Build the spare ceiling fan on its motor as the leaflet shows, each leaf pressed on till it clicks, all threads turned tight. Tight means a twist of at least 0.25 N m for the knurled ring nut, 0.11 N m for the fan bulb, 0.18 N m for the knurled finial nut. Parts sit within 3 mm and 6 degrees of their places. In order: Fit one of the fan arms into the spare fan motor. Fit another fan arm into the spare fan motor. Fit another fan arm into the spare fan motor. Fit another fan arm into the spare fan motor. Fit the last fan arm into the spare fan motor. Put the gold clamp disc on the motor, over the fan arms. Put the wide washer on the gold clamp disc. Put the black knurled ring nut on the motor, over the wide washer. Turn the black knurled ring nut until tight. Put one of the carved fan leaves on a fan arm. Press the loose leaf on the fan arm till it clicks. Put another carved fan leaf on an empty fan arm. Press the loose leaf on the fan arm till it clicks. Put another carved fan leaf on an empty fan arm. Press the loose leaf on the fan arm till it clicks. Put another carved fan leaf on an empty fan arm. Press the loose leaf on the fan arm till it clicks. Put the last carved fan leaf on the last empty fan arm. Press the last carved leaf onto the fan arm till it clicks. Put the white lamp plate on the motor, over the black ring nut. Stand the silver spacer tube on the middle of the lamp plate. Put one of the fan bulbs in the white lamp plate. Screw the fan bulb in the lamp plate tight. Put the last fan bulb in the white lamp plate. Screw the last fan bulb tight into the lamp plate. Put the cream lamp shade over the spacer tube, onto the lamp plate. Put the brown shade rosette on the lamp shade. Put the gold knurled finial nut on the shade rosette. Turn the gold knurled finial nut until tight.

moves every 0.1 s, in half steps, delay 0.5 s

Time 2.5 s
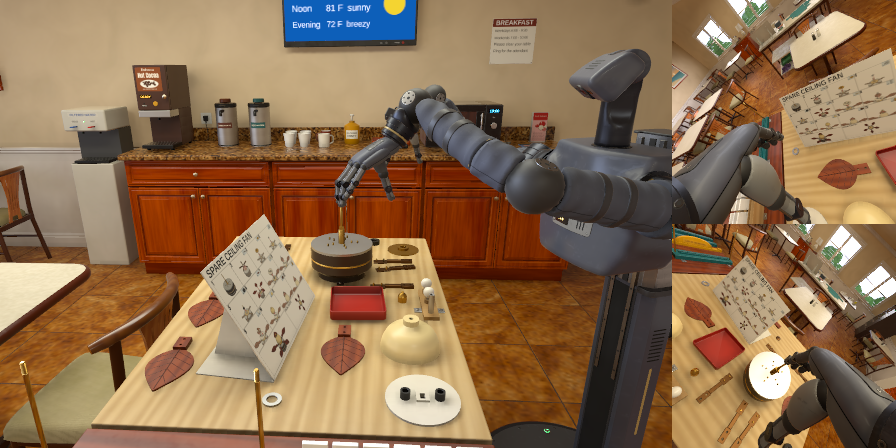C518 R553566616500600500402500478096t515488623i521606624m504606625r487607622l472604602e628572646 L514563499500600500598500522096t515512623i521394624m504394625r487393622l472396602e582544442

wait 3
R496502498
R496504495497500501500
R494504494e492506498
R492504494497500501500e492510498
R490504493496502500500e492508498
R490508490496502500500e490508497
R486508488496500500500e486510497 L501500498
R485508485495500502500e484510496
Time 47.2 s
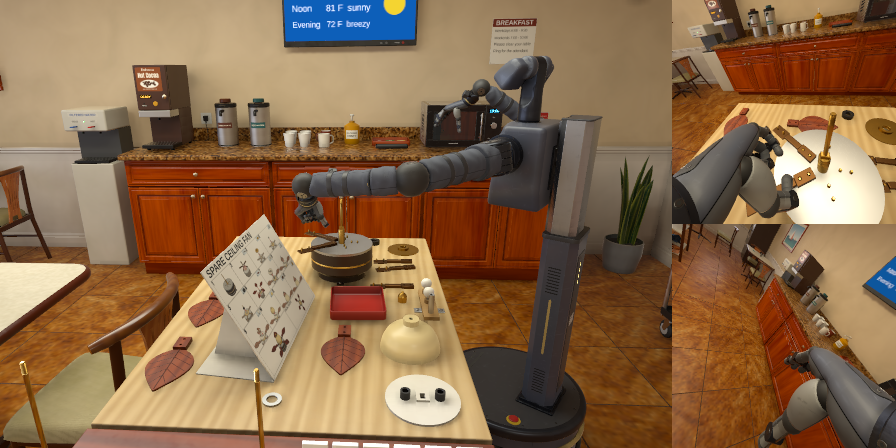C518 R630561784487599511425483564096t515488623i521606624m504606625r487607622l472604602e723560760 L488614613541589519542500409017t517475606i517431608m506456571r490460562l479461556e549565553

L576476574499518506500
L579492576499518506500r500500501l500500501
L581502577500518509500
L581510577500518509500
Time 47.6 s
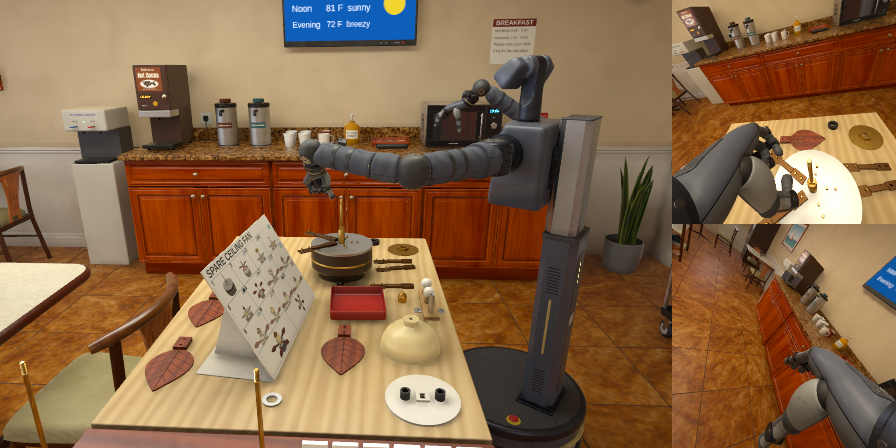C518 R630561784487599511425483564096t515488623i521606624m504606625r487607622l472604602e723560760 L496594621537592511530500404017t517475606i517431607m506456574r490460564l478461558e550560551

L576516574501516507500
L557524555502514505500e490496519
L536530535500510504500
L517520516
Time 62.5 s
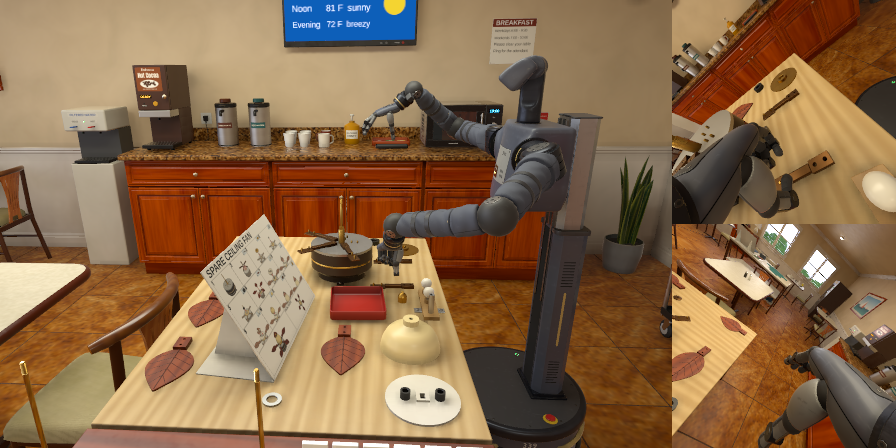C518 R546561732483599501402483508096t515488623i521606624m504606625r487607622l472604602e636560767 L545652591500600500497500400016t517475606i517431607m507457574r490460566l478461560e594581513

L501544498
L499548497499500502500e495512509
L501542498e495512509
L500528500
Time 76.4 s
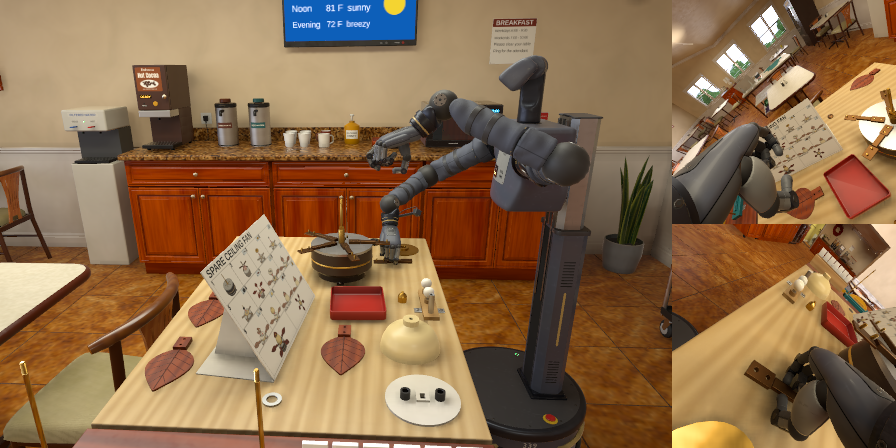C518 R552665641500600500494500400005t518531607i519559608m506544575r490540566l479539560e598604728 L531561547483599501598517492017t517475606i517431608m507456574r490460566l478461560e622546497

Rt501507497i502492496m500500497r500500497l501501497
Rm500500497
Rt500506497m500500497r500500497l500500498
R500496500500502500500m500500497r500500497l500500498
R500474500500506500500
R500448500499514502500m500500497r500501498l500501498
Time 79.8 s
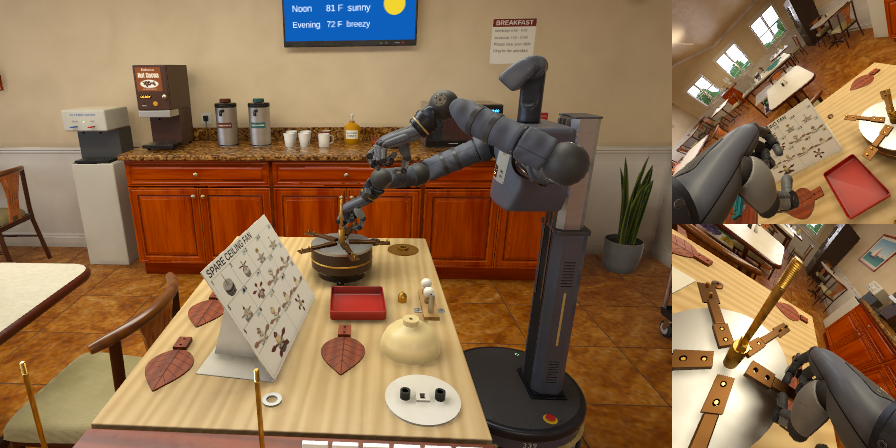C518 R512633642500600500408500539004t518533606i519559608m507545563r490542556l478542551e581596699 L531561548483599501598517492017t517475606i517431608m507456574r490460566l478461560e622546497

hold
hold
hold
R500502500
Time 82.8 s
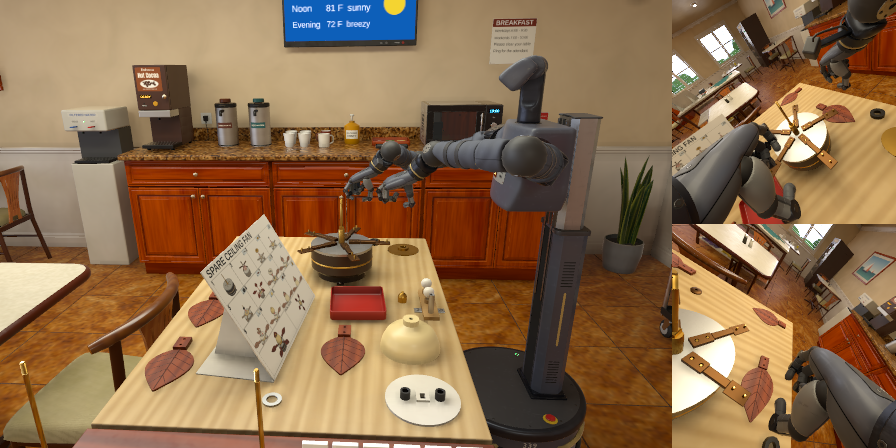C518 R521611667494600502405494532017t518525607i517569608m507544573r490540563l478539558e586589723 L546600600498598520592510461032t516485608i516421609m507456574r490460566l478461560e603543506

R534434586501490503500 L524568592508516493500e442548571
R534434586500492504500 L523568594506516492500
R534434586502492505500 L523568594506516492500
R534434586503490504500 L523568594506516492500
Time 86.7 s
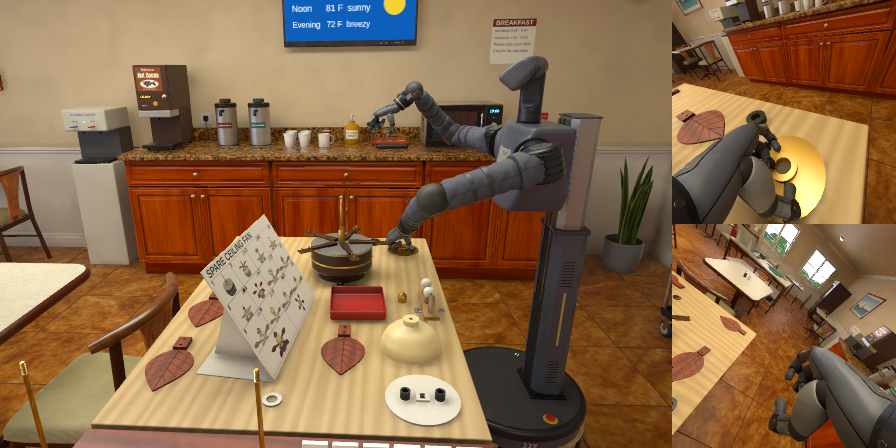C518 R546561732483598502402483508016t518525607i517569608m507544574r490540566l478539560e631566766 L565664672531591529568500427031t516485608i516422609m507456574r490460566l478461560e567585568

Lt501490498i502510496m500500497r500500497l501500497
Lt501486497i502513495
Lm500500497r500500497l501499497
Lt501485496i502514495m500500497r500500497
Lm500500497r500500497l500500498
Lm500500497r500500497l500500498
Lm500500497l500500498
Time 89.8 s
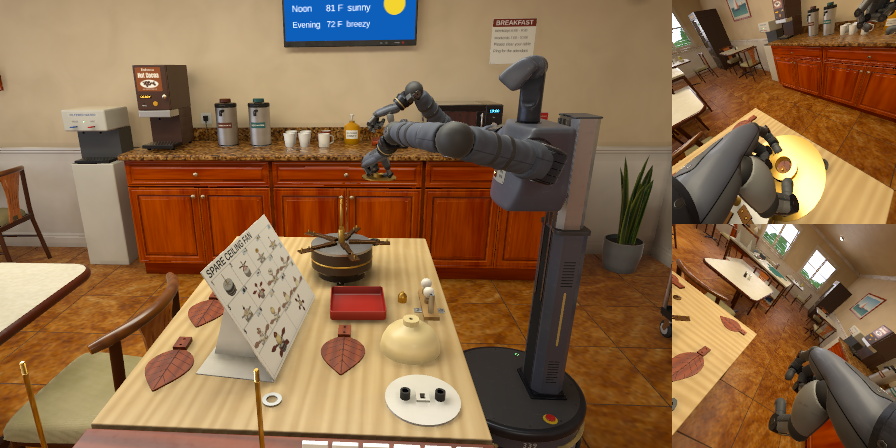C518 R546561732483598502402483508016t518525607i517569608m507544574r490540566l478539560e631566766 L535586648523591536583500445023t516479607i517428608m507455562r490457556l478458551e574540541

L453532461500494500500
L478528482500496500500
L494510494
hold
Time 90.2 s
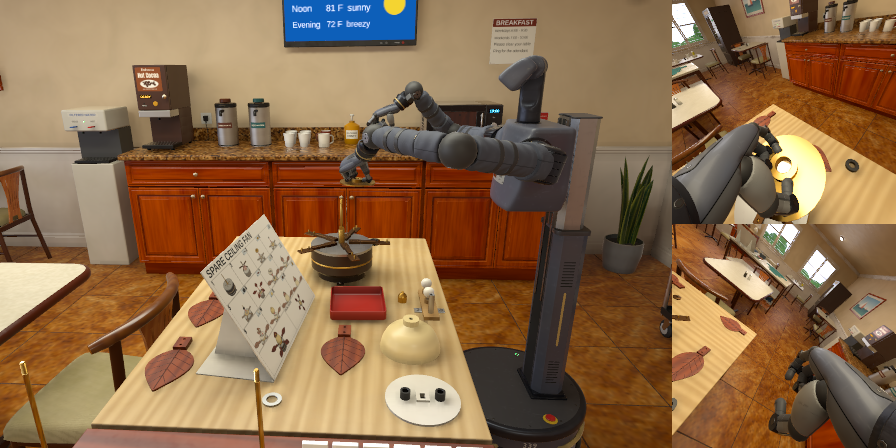C518 R546561732483598502402483508016t518525607i517569608m507544574r490540566l478539560e631566766 L516587632522590537587500450023t516479607i517428608m507455562r490457556l478458551e574546537

hold
Lt503485495
hold
hold
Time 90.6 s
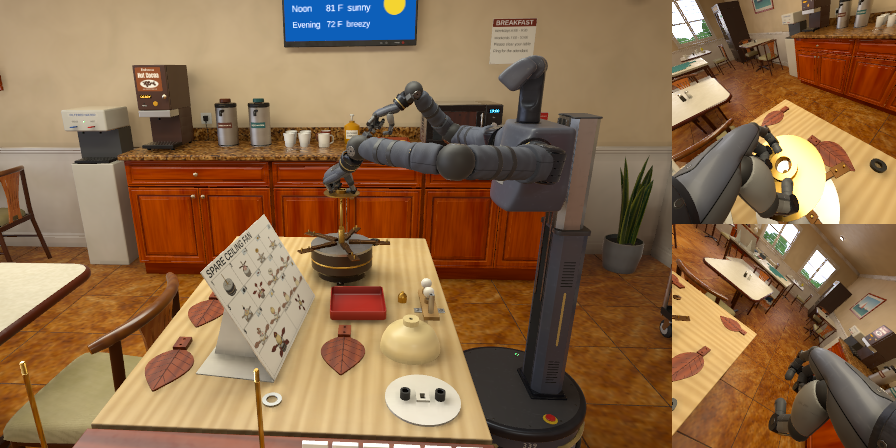C518 R546561732483598502402483508016t518525607i517569608m507544574r490540566l478539560e631566766 L504594622520590538589499454023t515479607i517428608m507455562r490457556l478458551e573552536

hold
hold
L503516499
L501538498e498514499
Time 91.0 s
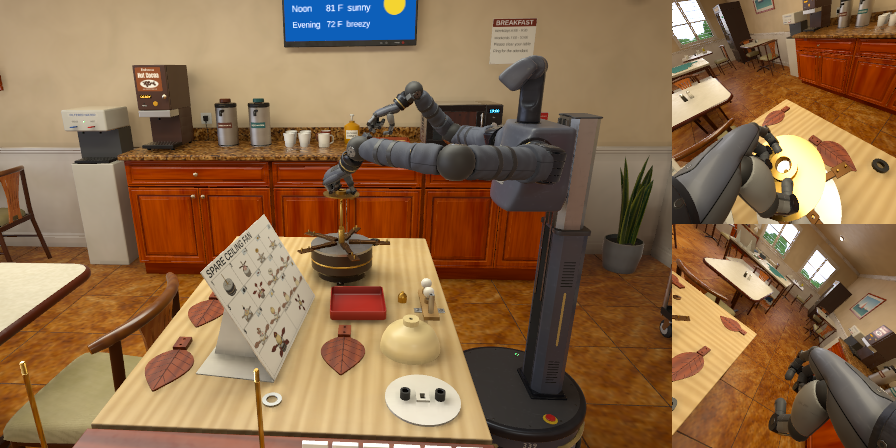C518 R546561732483598502402483508016t518525607i517569608m507544574r490540566l478539560e631566766 L504594622520590538589500454023t516479607i517428608m507455562r490457556l478458551e573552536

L501560498501500498500e498524499
L501570498e498532499
L503578499501500498500e497538501
L500572500503500499500e496536503
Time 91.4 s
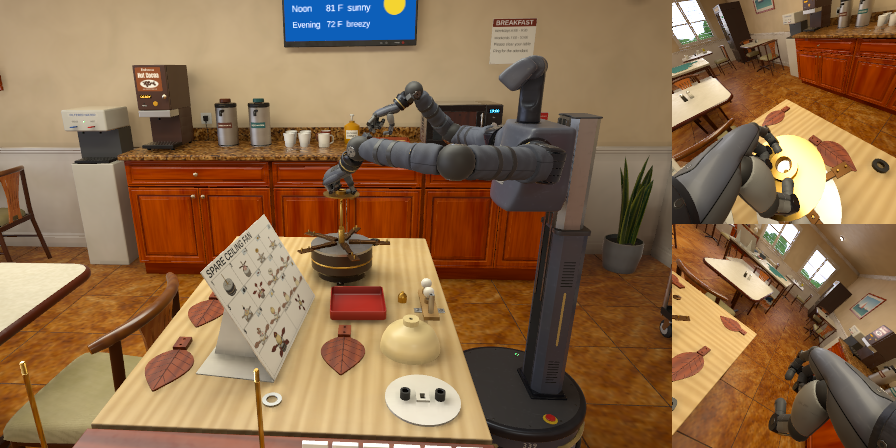C518 R546561732483598502402483508016t518525607i517569608m507544574r490540566l478539560e631566766 L504594622520591538589500454023t516479607i517428608m507455562r490457556l478458551e573552536

L500560500e498530504
L501542498e499520502
L501520498500500500500
hold
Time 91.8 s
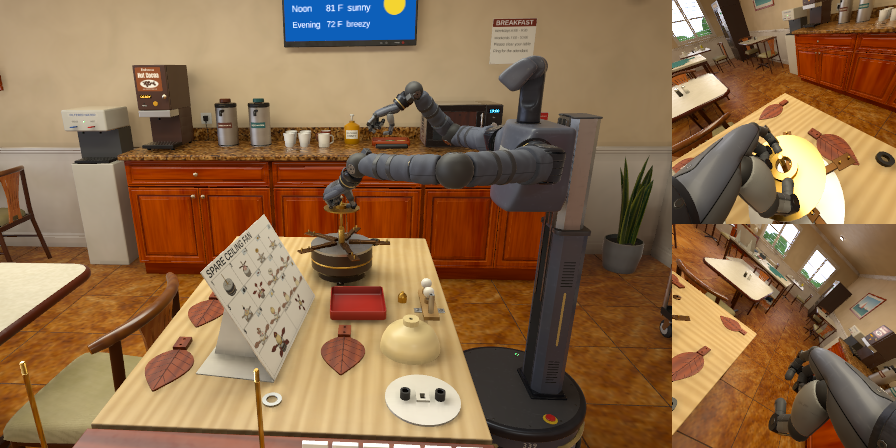C518 R546561732483598502402483508016t518525607i517569608m507544574r490540566l478539560e631566766 L504608622521590538589499454023t516479607i517428608m507455562r490457556l478458551e573557536

hold
hold
L503506499
L501516498
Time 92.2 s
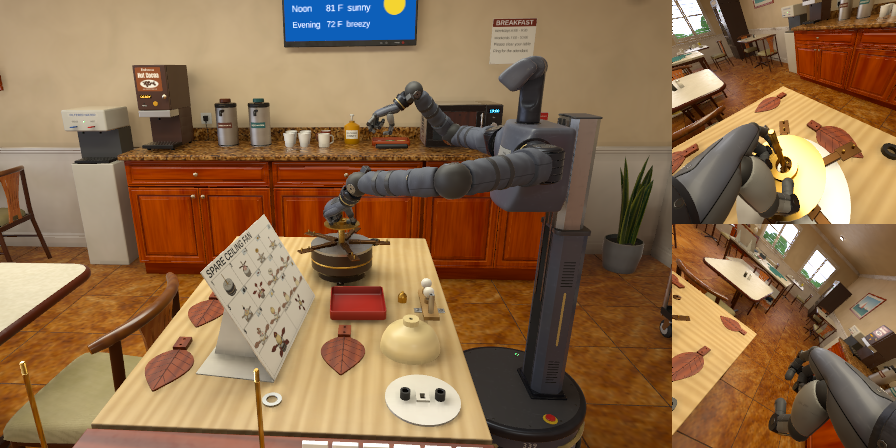C518 R546561732483598502402483508016t518525607i517569608m507544574r490540566l478539560e631566766 L504620622521590539589499454023t516479607i517428608m507455562r490457556l478458551e573564537

L500512500
L500500500501500498500
hold
hold
L500498500
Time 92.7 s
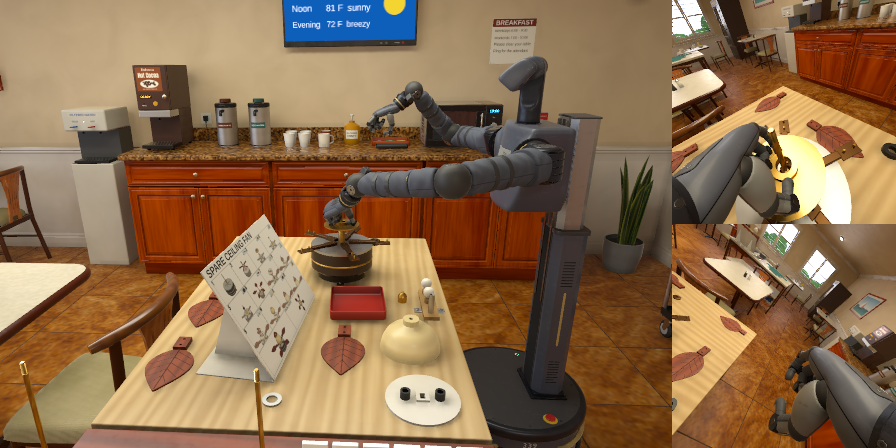C518 R546561732483598502402483508016t518525607i517569608m507544574r490540566l478539560e631566765 L504621622521590539589499454023t516479607i517428608m507455562r490457556l478458551e572564537

L500502500
L502506501
L501508498
L501508498499500502500
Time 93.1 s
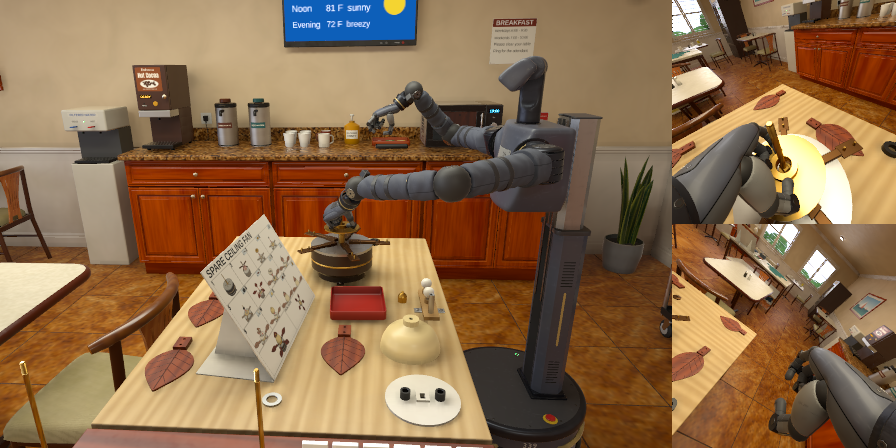C518 R546561732483598502402483508016t518525607i517569608m507544574r490540566l478539560e631566765 L504623622522589540589499454023t516479607i517428608m507455562r490457556l478458551e572566537

L500508500
L502510501
L500508500
L500508500
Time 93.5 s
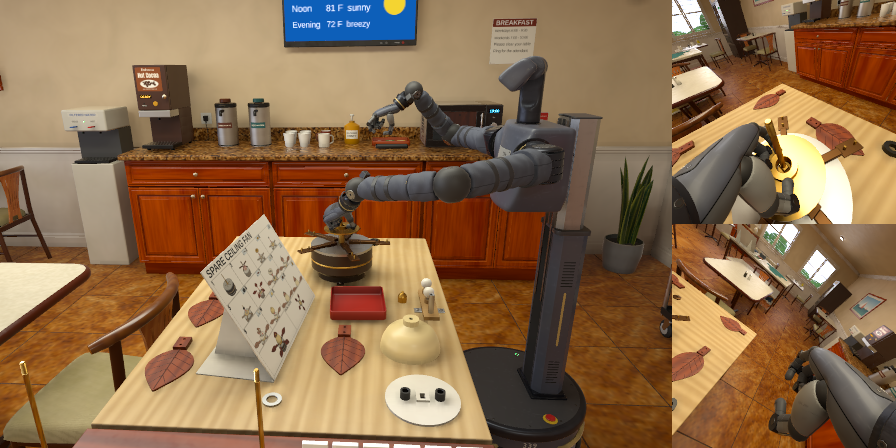C518 R546561732483598502402483508016t518525607i517569608m507544574r490540566l478539560e631566765 L504624622522589539589498454023t516479607i517428608m507455562r490457556l478458551e572566537

L502508501
L503508499
L501508498
L500508500
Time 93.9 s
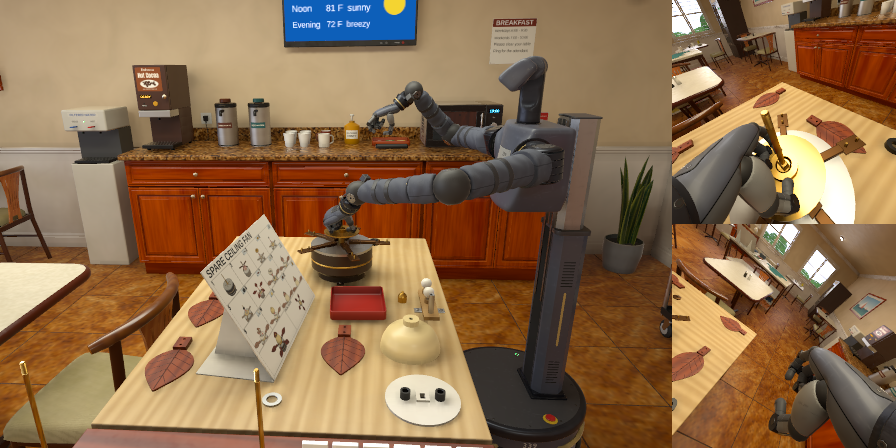C518 R546561732483598502402483508016t518525607i517569608m507544574r490540566l478539560e631566766 L504627622522589539589499454023t516479607i517428608m507455562r490457556l478458551e572568538

L502508501
L500508500
L501508498
L500506500
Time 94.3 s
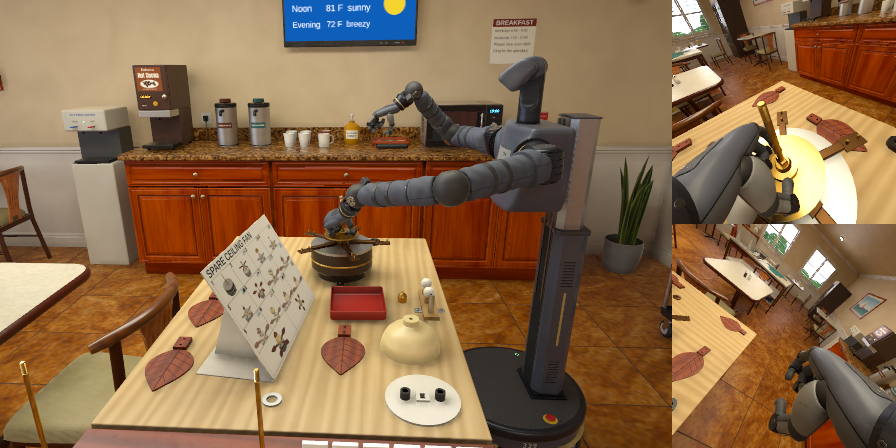C518 R546561732483598502402483508016t518525607i517569608m507544574r490540566l478539560e631566765 L504629622521589539589499454023t516479607i517428608m507455562r490457556l478458551e572569538

L501508498
L501508498
L501504498
hold
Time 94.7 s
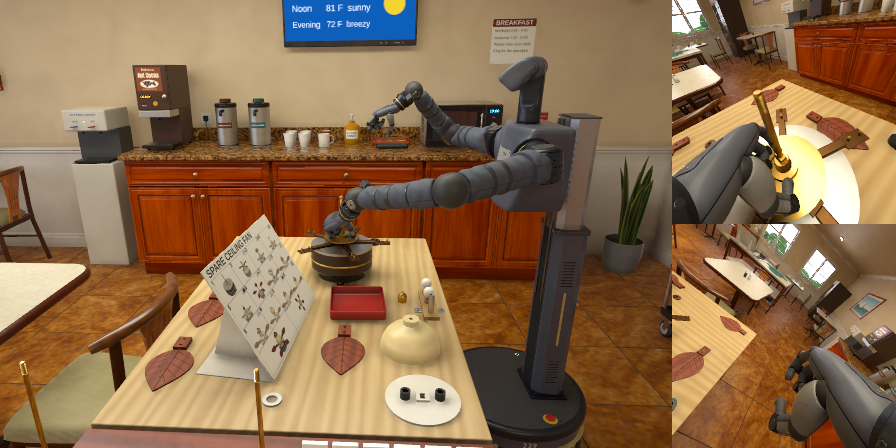C518 R546561732483598502402483508016t518525607i517569608m507544574r490540566l478539560e631566765 L504632622522589539589499454023t516479607i517428608m507455562r490457556l478458551e572571538

hold
L502500501t501492497i501507498
L500498500t500500501i500501500
Lt500502500i500499500
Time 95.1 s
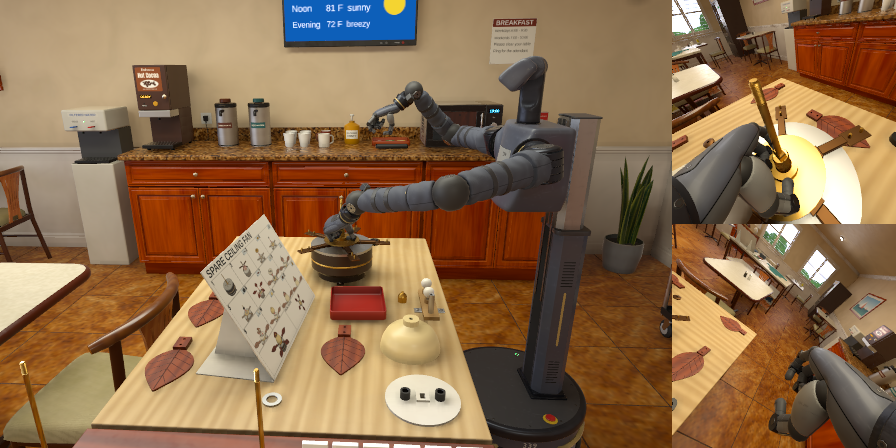C518 R546561732483598502402483508016t518525607i517569608m507544574r490540566l478539560e631566766 L504634622521589539589499454023t516479607i517428608m507455562r490457556l478458551e572572539

L500492500t499503500i500497500
L502474496t499503500i499496500
L503452486500496500500t499507504i499493503m500501503r500501502l500501501e505464482
L504436459498490499500t500505503m500502507r501503503l501502505
L504428432498484499500t500503501m500502507r500501505l500501503
L507432415500480500500t500500499m500500506r500501503l501501505
R501498498 L507434411500480500500m500499505r500500502l501501504
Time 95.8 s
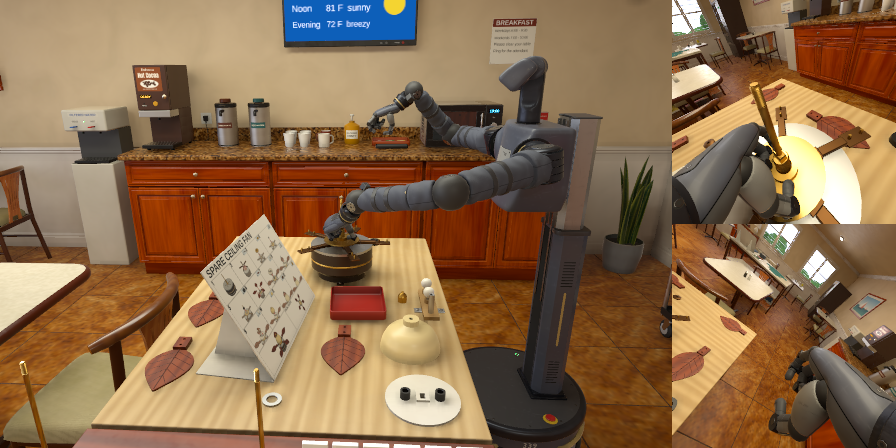C518 R546561732483598502402483508016t518525607i517569608m507544574r490540566l478539560e631566766 L504633622521589539589499454027t516482607i516426608m507455562r490457556l478458551e572572539

L507436411500480500500r500500502e546460443
L506438412500480500500r500500502l500500502
L506440412498480499500r500500502
L507440411498480499500r500500502l500500501
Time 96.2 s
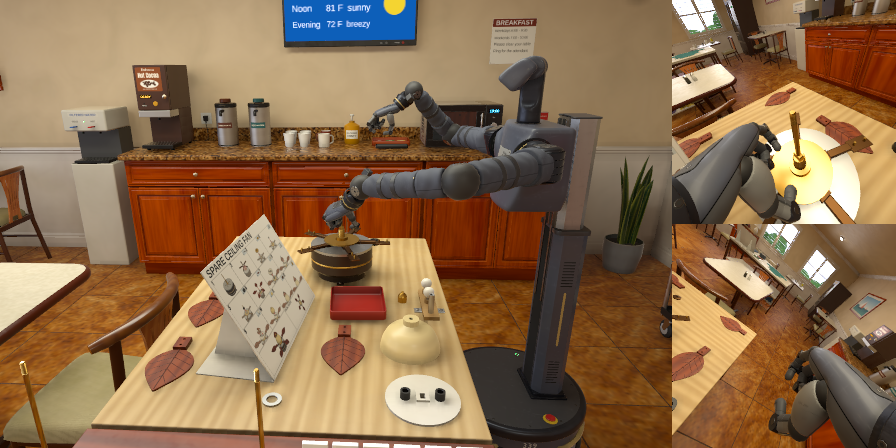C518 R546561732483598502402483508016t518525607i517569608m507544574r490540566l478539560e631566766 L505619612518590540593499462034t515487610i515419611m507457569r490459560l478460555e576563531

L508440409500480500500r500500502
L506440408500480500500r500500502
L505440410498480499500e543482471
L506442412498482499500e541482474
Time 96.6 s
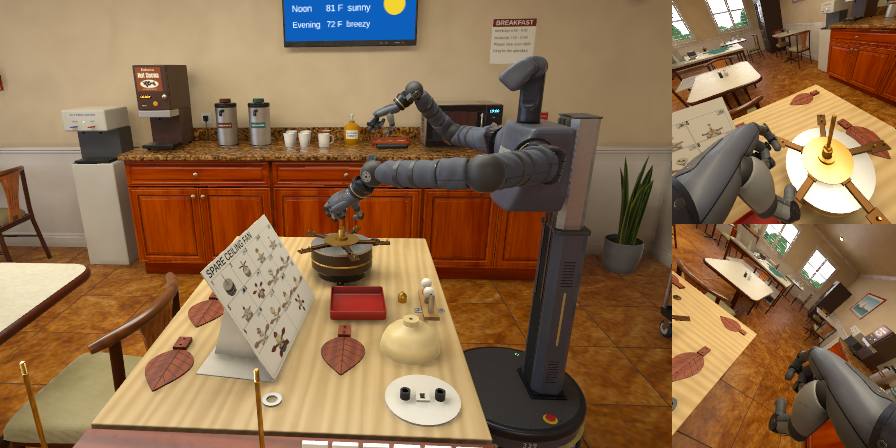C518 R546561732483598502402483508016t518525607i517569608m507544574r490540566l478539560e631566766 L506605592511590543597499477034t515487609i515419611m507456574r490459563l479461559e586555518

L505454430498486499500
L504468450500488500500
L502482474
hold
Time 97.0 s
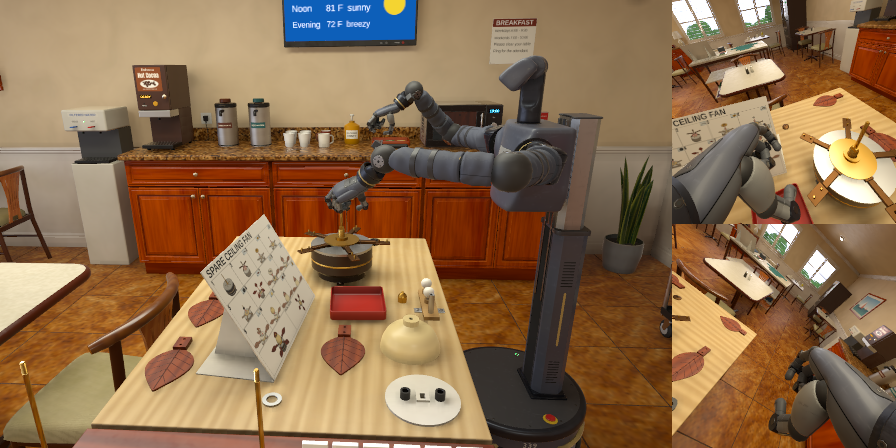C518 R546561732483598502402483508016t518525607i517569608m507544574r490540566l478539560e631566766 L507592573504590544600499493034t515487609i515419611m507456574r490459565l478461559e597552509

hold
hold
L500500500
hold
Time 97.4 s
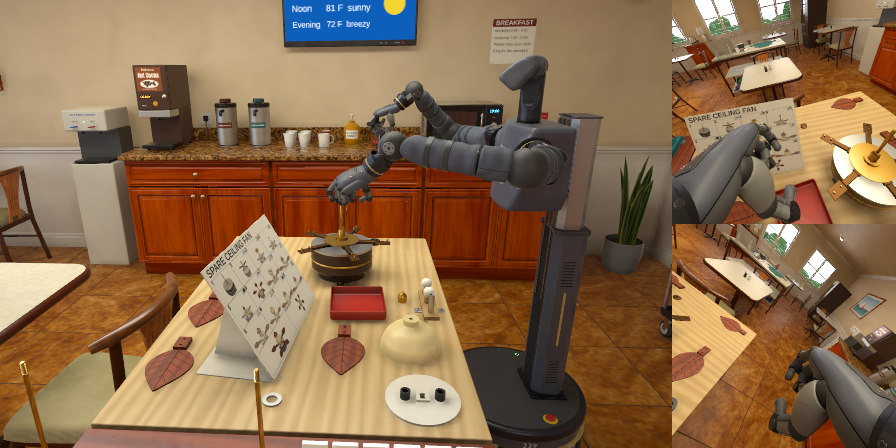C518 R546561732483598502402483508016t518525607i517569608m507544574r490540566l478539560e631566766 L508583559499590544600499503034t515487609i515419611m507456574r490459565l478461559e604550504

L498502499
L498502499
hold
hold
B500500499
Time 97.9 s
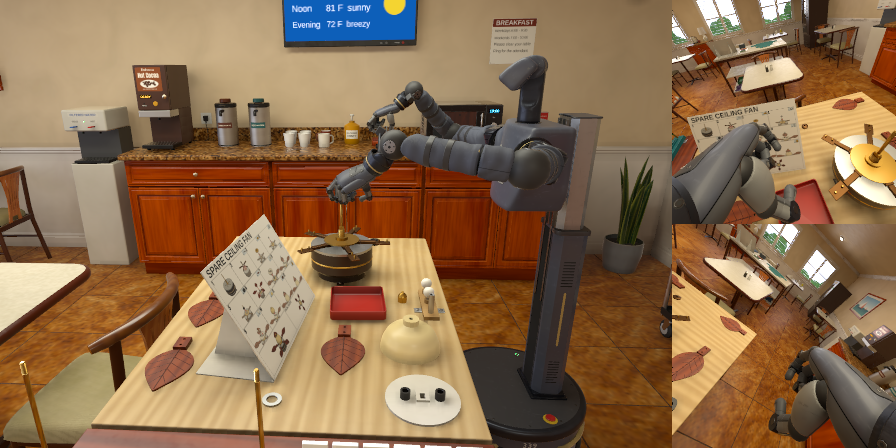C518 R546561732483598502402483508016t518525607i517569608m507544574r490540566l478539560e631566766 L508583559499590543600499503034t515487609i515419611m507456574r490459565l478461559e605550504

B500500494
B500500487
B500500479
R501500503 B500500473
R503500504 B500500467
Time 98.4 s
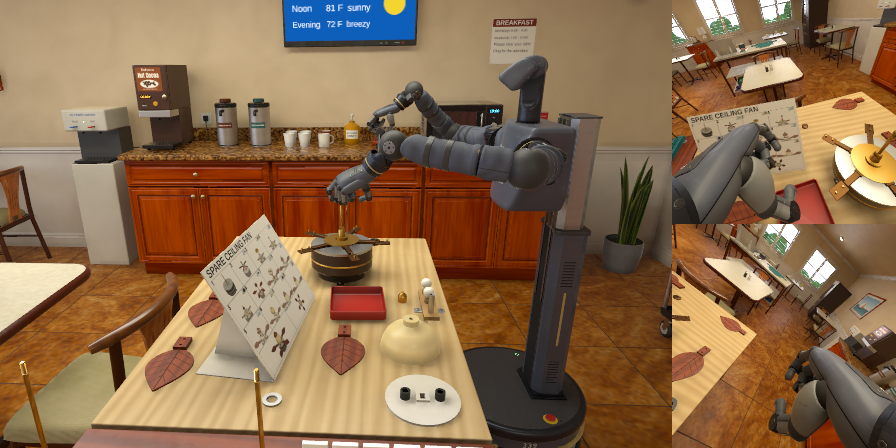C518 R546561732483598502402483508016t518525607i517569608m507544574r490540566l478539560e631566766 L508583559499590543600499503034t515487609i515419611m507456574r490459565l478461559e605550504

L501500503 B500500461
B500500455
B500500449
L499498502 B500500444
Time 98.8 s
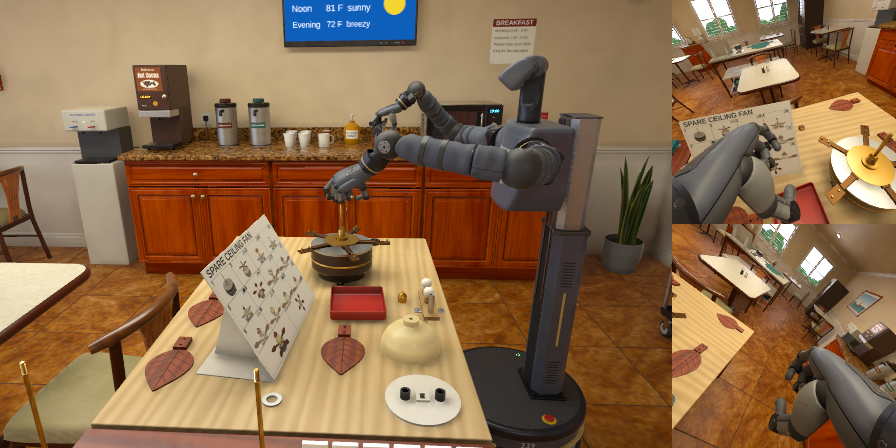C518 R550561736483598502402483511016t518525607i517569608m507544574r490540566l478539560e636566767 L505583564501590544600499500034t515487609i515419611m507456574r490459565l478461559e600550506

B500500439
R502500501 L501500503 B500500434
B500500430
B500500426
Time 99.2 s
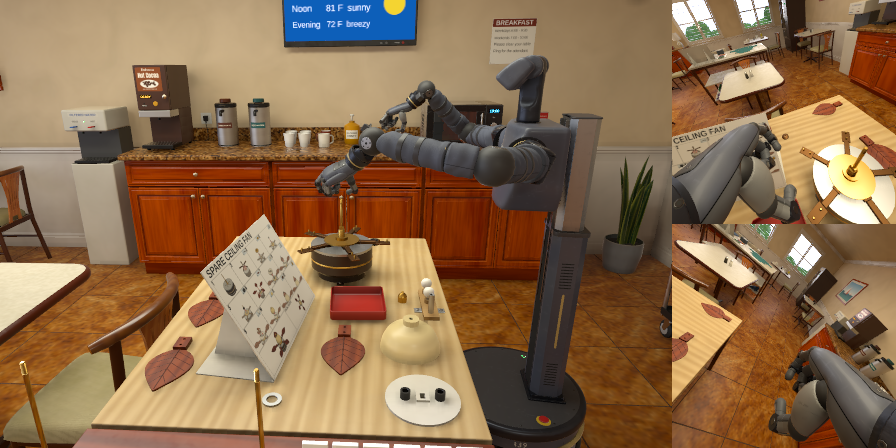C518 R563561749483598504404483522016t518525607i517569608m507544574r490540566l478539560e652566770 L499583583506590543599499488034t515487609i515419611m507456574r490459565l478461559e587550515

R502500501 B500500423
L500498500 B500500421
B500500419
B500500417
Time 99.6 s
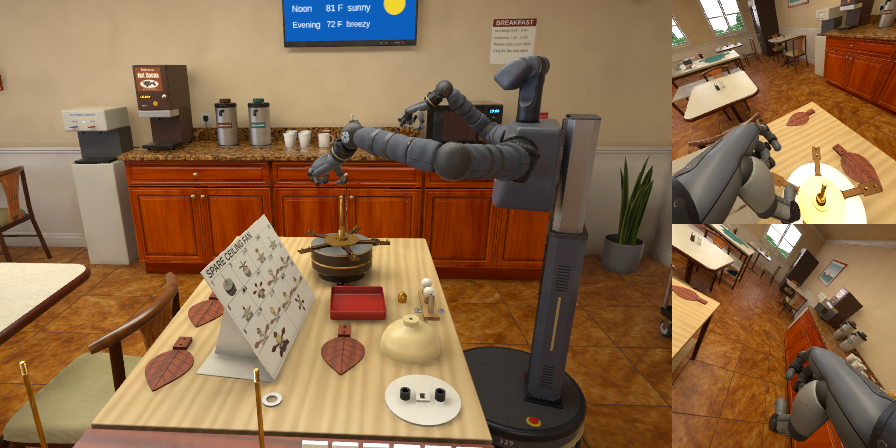C518 R586561766484598507410483539016t518525607i517569608m507544574r490540566l478539560e678566770 L493583615514590541596499470034t515487609i515419611m507456574r490459565l478461559e567550532

B500500415
L502500501 B500500415
B500500415
B500500416
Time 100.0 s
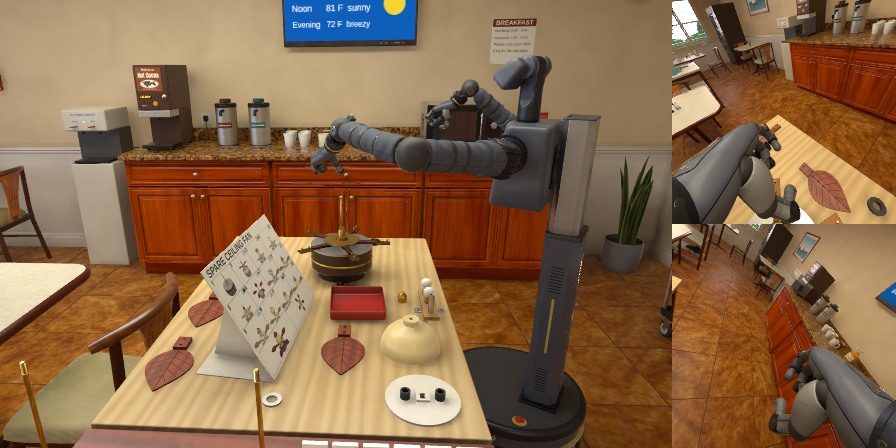C518 R620561781486598511421483559016t518525607i517569608m507544574r490540566l478539560e710566764 L495583656523590537586499449034t515487609i515419611m507456574r490459565l478461559e547550557

B500500417
B500500418
B500500420
B500500423
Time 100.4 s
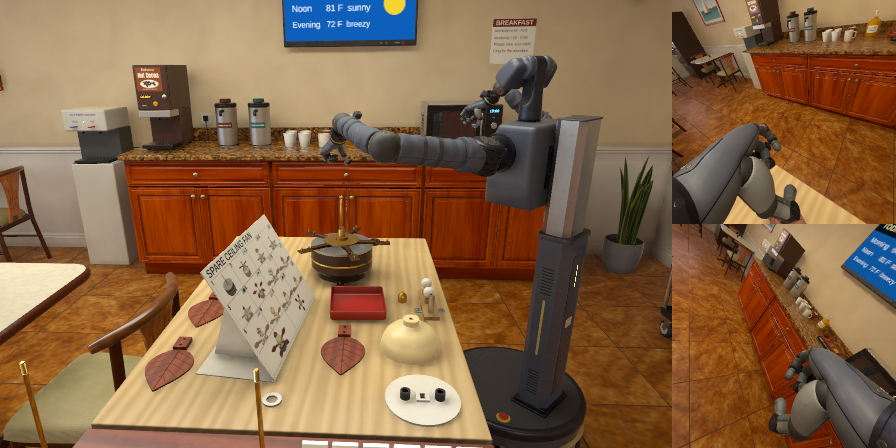C518 R660561789489598514438483577016t518525607i517569608m507544574r490540566l478539560e743566749 L507583699531590530571499429034t515487609i515419611m507456574r490459565l478461559e533550590

L499498497 B500500427
B500500431
B500500435
B500500439
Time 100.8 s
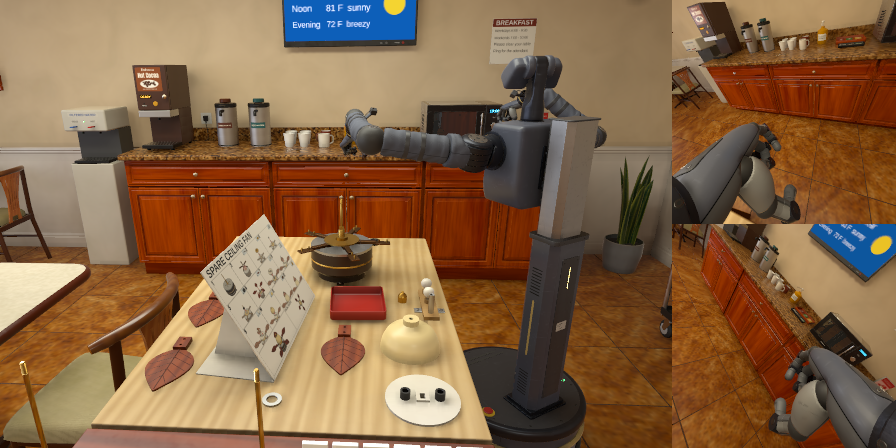C518 R700561785493598516460483590016t518525607i517569608m507544574r490540566l478539560e771566726 L529583737538590521551499414034t515487609i515419611m507456574r490459565l478461559e528550625

B500500444
L498500499 B500500450
B500500456
B500500462
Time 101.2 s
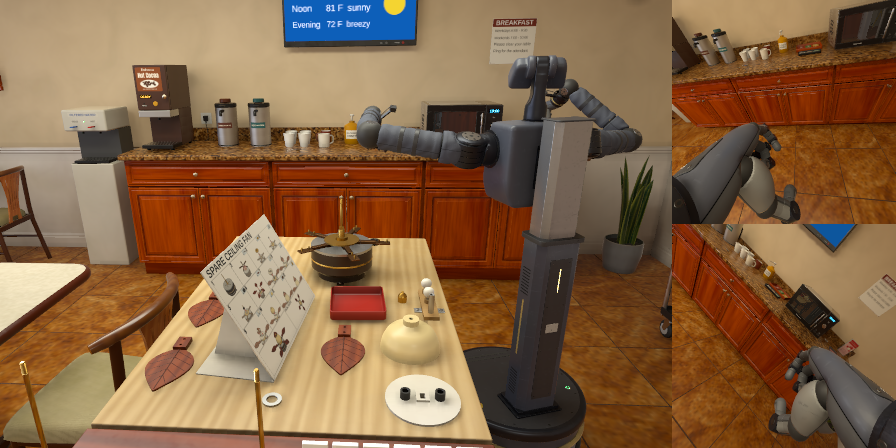C518 R734561774497598517481483597016t518525607i517569608m507544574r490540566l478539560e790566701 L557583765542590512530499405034t515487609i515419611m507456574r490459565l478461559e530550656

R497498501 B500500468
L498500499 B500500474
R497500501 B500500481
L498500499 B500500487
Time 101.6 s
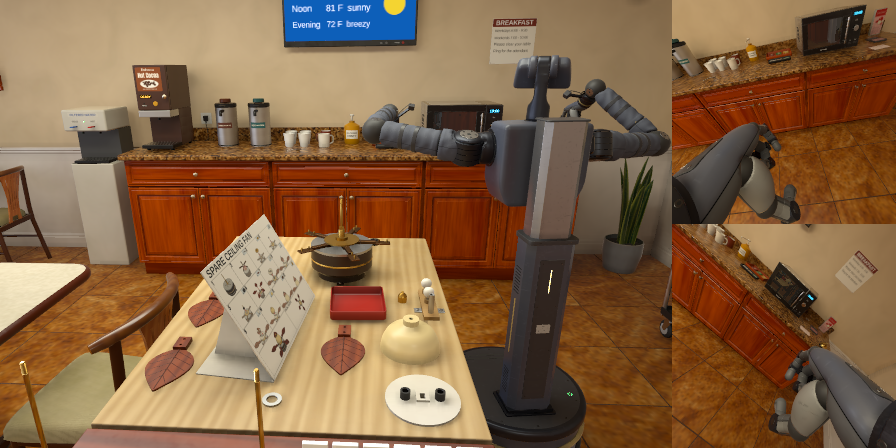C518 R758561761500598517497483598016t518525607i517569608m507544574r490540566l478539560e800566679 L582583782543590505513499401034t515487609i515419611m507456574r490459565l478461559e537550679

R497500501 L496500498
B496500499
B487500501
B477500500
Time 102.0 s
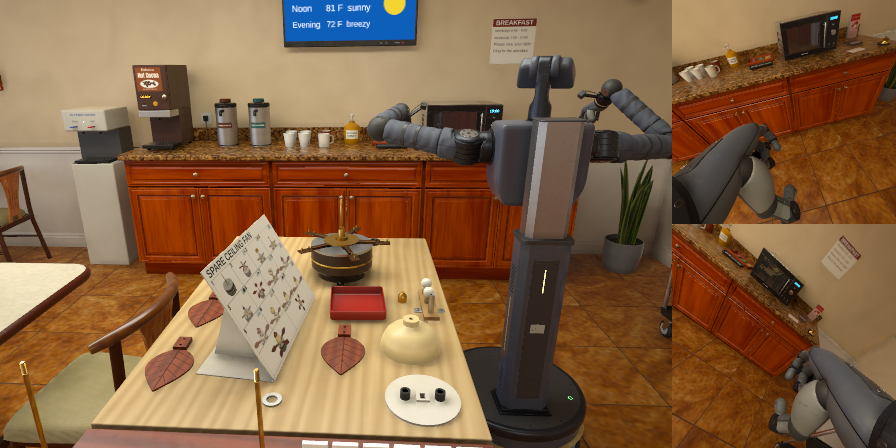C518 R771561751502598517507483598016t518525607i517569608m507544574r490540566l478539560e804566666 L597583790543590501503499400034t515487609i515419611m507456574r490459565l478461559e543550692

B467500500
B458500500
B449500500
B443500500
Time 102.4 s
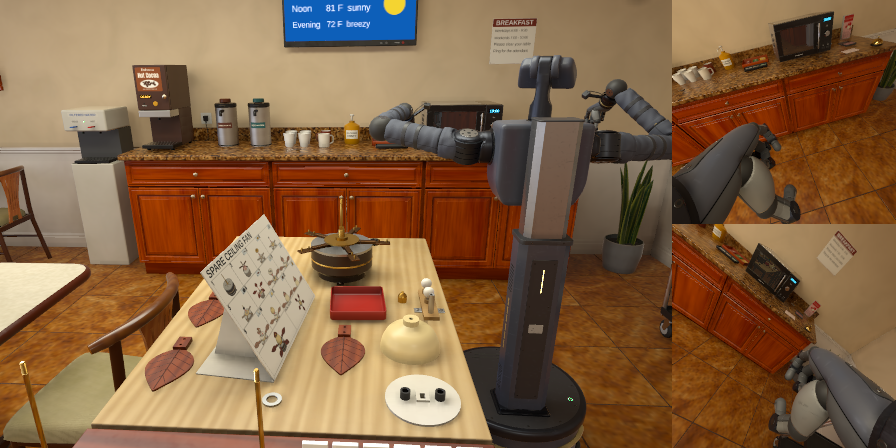C518 R773561749502599517510483598016t518525607i517569608m507544574r490540566l478539560e805566663 L601583791543590500501499400034t515487609i515419611m507456574r490459565l478461559e544550694

B438500500
B435500500
B433500500
B432500500
